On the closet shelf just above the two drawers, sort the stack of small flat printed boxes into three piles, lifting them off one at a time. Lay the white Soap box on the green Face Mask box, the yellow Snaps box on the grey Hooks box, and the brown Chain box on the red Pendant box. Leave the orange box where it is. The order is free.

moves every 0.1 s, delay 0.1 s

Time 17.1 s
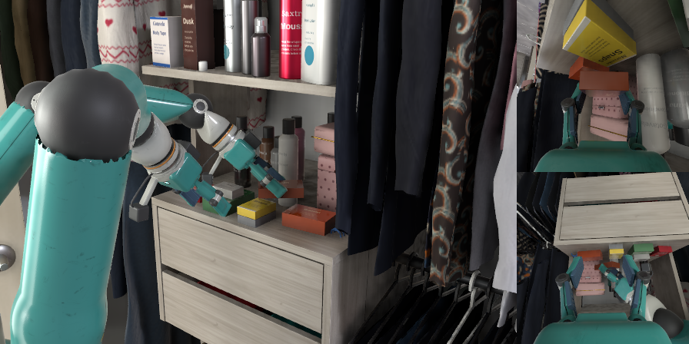C517 R476585474542575552423499564066e460525375 L507592521573569503496500600055e401544490

L457492527500483501500
L458493529500482501500
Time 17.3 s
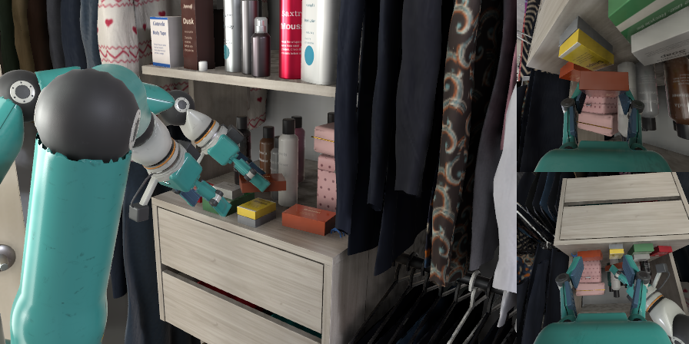C517 R476585474542575552423499564066e460525375 L497590526571569512484500599055e393539490

L460495531500482501500
L461498533500483500500
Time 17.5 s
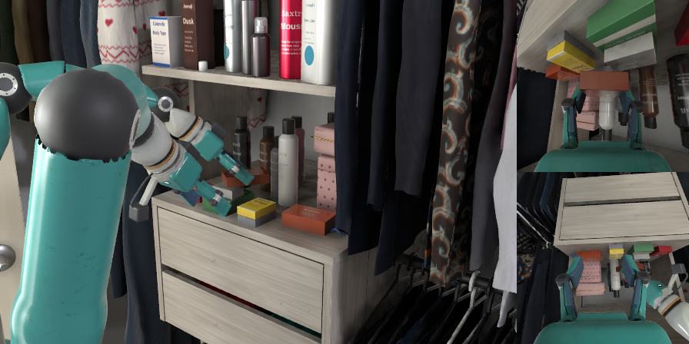C517 R476585474542575552423499564066e460525375 L488589532569569521471500596055e386536489

L463501533500483500500
L465503531500483500500
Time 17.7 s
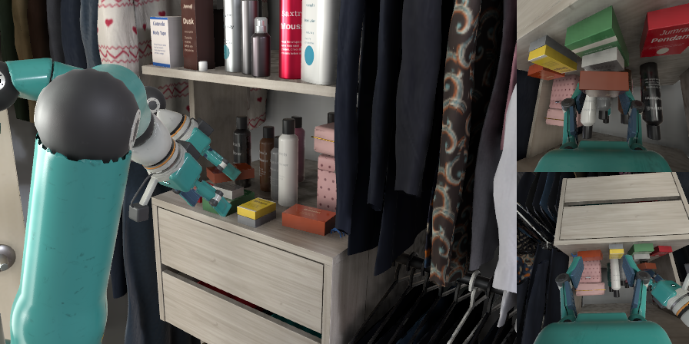C517 R476585474542574552423499564066e460525375 L479589540566569530459500591055e380534489

L470506526500485501500
L475509521500487501500
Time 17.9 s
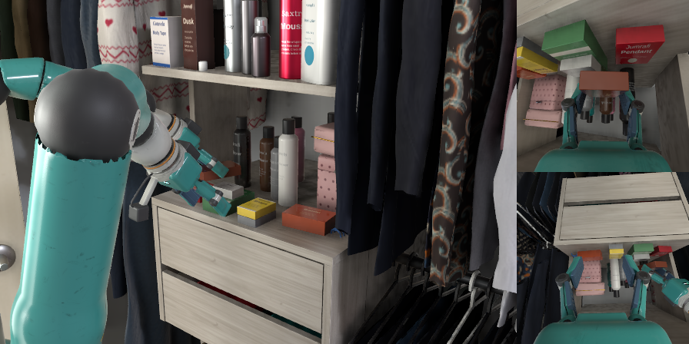C517 R476585474542574552423499564066e460525375 L472590546562569537448501585055e376533489

L480512517500489501500
L485512512501492500500
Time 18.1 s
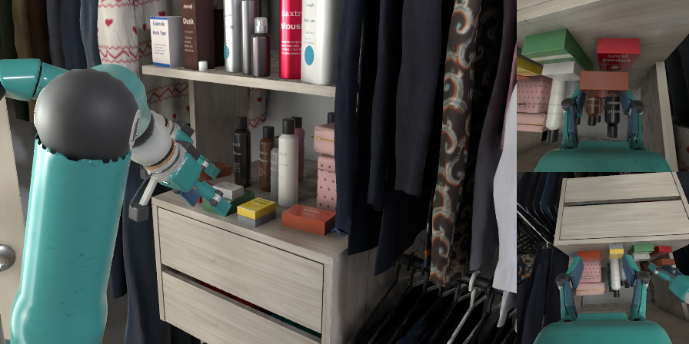C517 R476585474542574552423499564066e460525375 L467593550558569543440500580055e374533490

L492507507
L497501502500499500500
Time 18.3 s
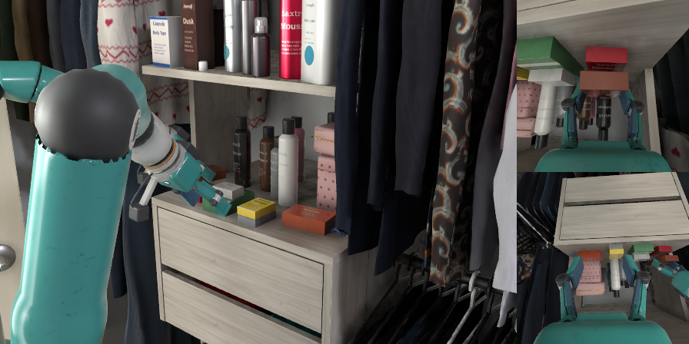C517 R476585474542574552423499564066e460525375 L464596553556569546437500577055e373533490

hold
L500499499
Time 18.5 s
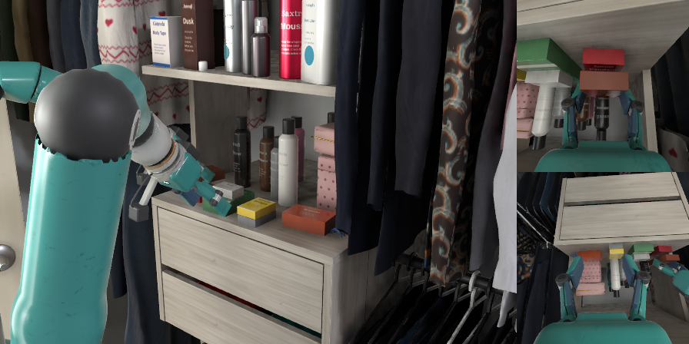C517 R476585474542574552423499564066e460525375 L464596553556569546436500577055e373533491

L500500499
L501505501
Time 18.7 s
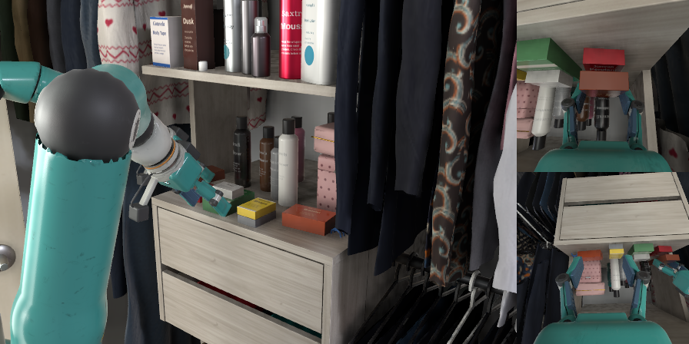C517 R476585474542574552423499564066e460525375 L464596553556569546436500577055e373533491

L501510502
L500511501
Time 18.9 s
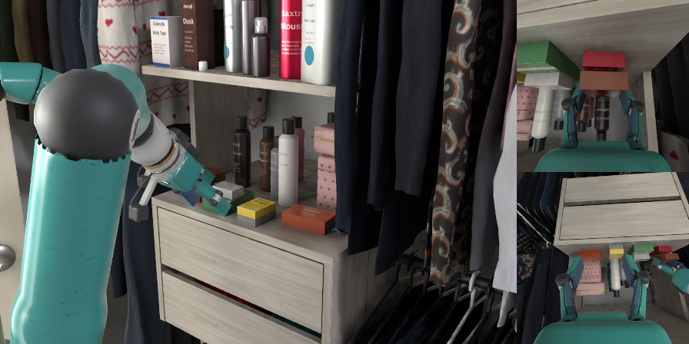C517 R476585474542574552423500564066e460525375 L464598553556569546436500577055e374533491

L500508500500499500517
L500503500
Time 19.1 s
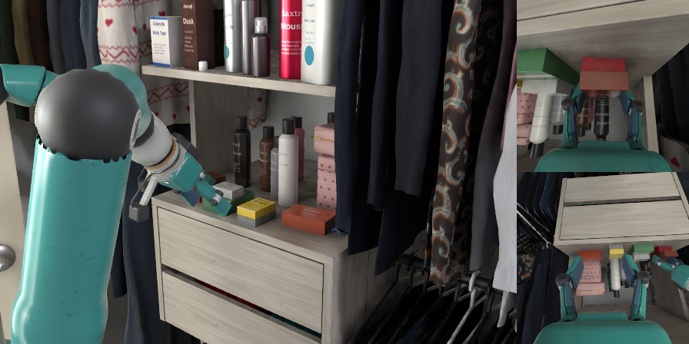C517 R476585474542574552423500564066e460525375 L464600554556569546436500577055e374534492

hold
hold
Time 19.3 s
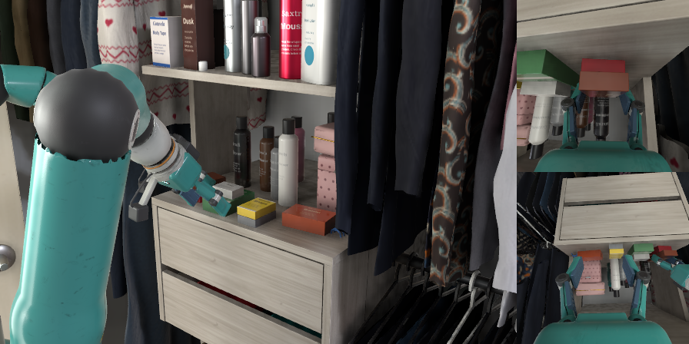C517 R476585474542574552423499564066e460525375 L464601553555569546436500577058e375534492

hold
hold
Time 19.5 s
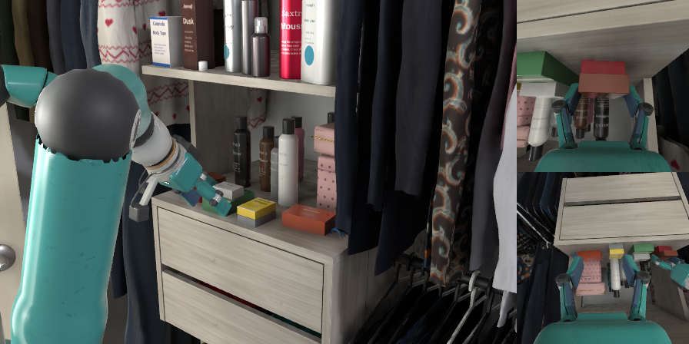C517 R476585474542574552423500564066e460525375 L465601554555569546436500577072e375534492

hold
hold
L497490498
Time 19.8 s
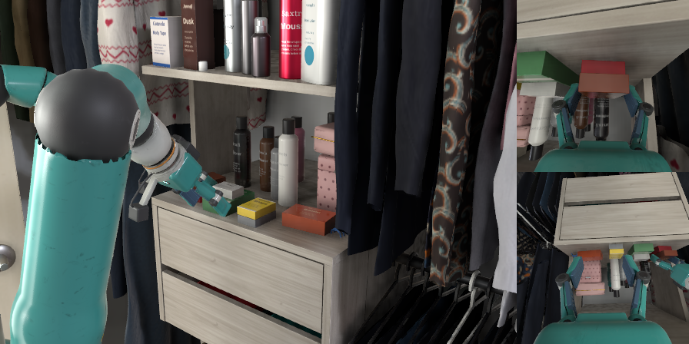C517 R476585474542574552423500564066e460525375 L464601554555569546436500577072e375534492

L494481494
L488478484
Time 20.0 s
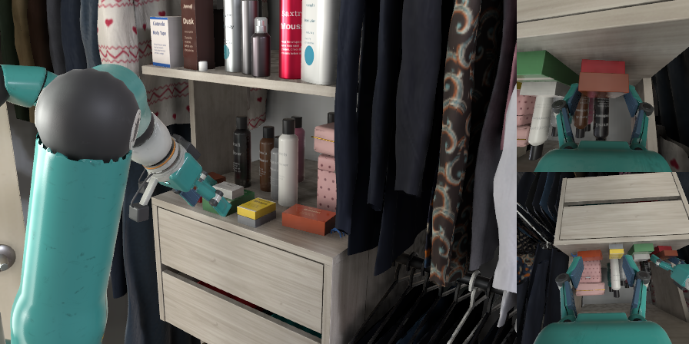C517 R476585474542575552423500564066e460525375 L464600553555569546436500577072e374534492

L483479473
L481482465
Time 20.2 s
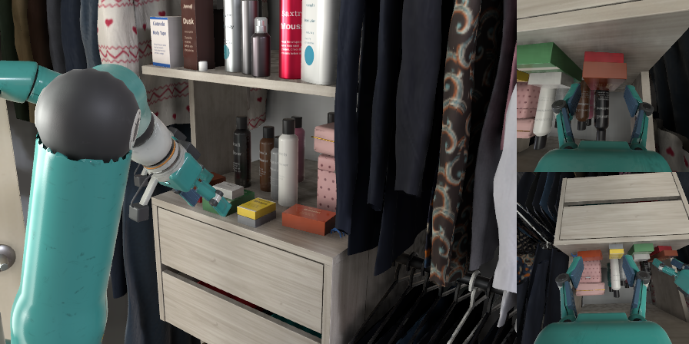C517 R476585474542574552423500564066e460525375 L462595550555569546436500577072e371532489

L480485460
L482488461
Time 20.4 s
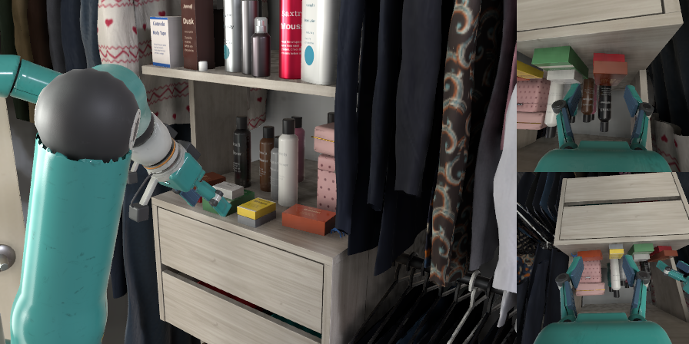C517 R476585474542575552423500564066e460525375 L458591543555569547436500577072e365529484

L484490465
L487491470
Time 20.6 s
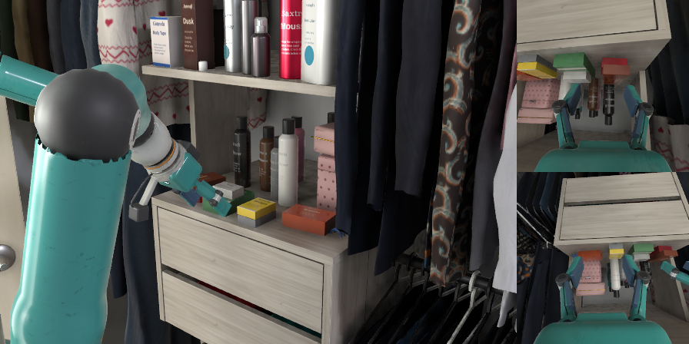C517 R476585474542575552423500564066e460525375 L454589534555569547436500577072e359527479

L489493476
L493496486
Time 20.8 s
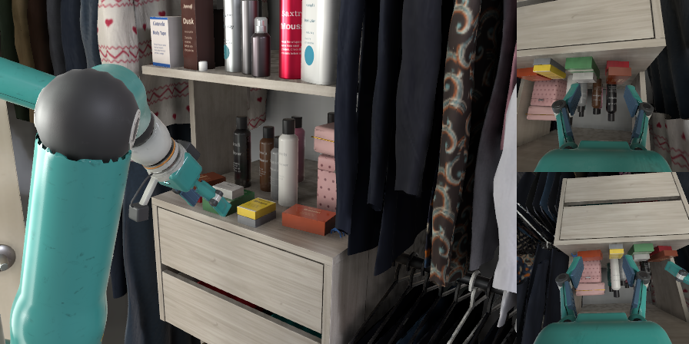C517 R476585474542575552423500564066e460525375 L451587528555569547436500577072e355525475

hold
hold
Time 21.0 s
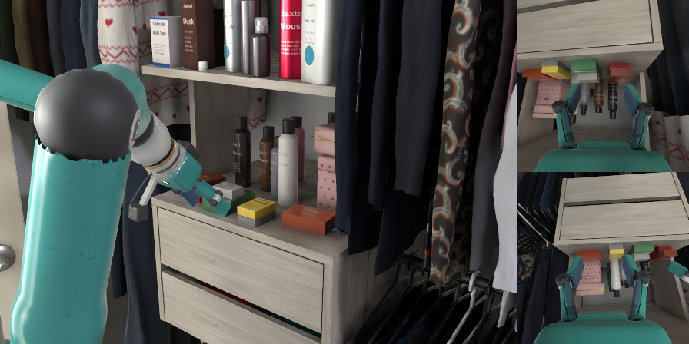C517 R476585474542574552423500564066e460525375 L449586524555569547436500577072e352525474

L501499500
hold
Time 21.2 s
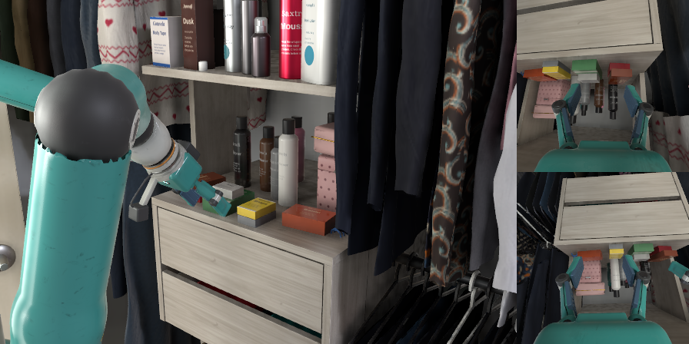C517 R476585474542574552423500564066e460525375 L449586524555569546436500577072e352525474

hold
hold
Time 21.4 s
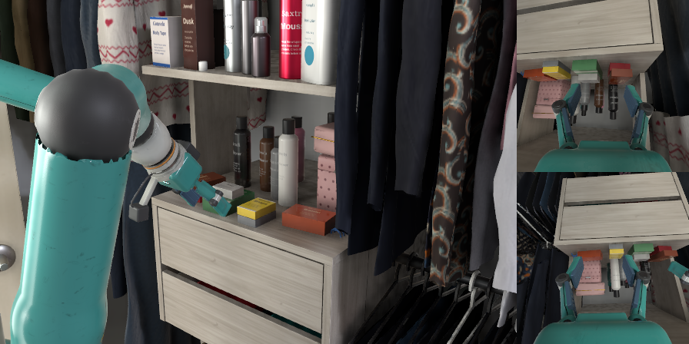C517 R476585474542574552423500564066e460525375 L449586524555569546436500577072e352525474

hold
hold
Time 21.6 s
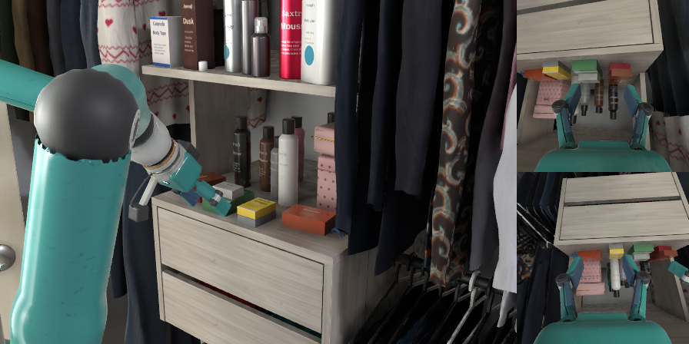C517 R476585474542574552423500564066e460525375 L449586524555569546436500577072e352525474

hold
hold
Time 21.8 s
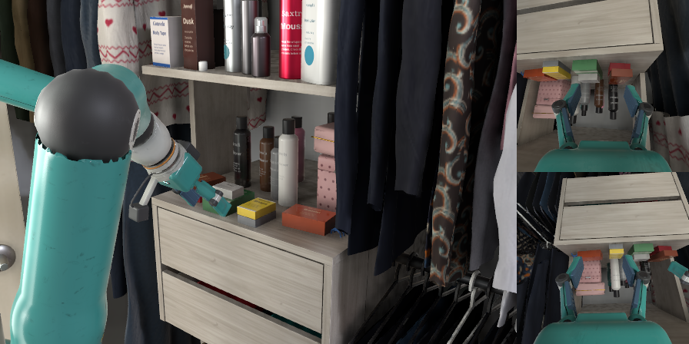C517 R476585474542574552423500564066e460525375 L449586524555569546436500577072e352525474

hold
hold
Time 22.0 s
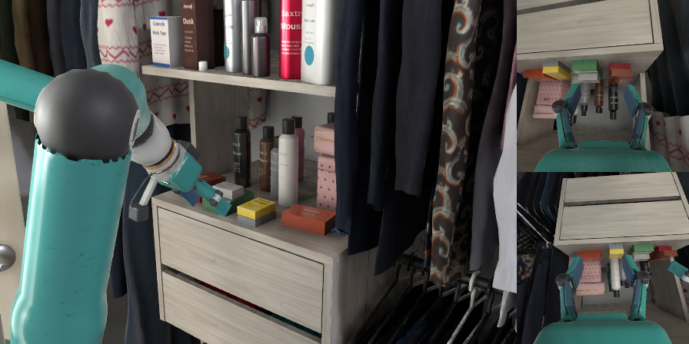C517 R476585474542574552423500564066e460525375 L449586524555569546436500577072e352525474

done
